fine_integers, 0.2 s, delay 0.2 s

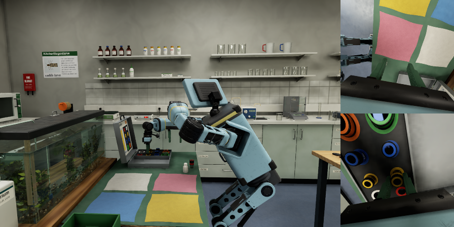R 651 -217 60, 1 1 -100, -2 100 1, 30. L 400 199 254, 1 -1 -100, 100 -1 1, 55. Base. Camera 313 1511 579, 9 -99 -12, -100 -9 -1
65147,-21660,5991,-331,31351,129,3041,39960,19939,25441,22215,22074,41,5538,0,0,0

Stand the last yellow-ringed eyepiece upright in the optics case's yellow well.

65172,-21584,4481,-332,31356,131,1616,39944,19925,25444,22216,22074,40,5538,-2,-12,1
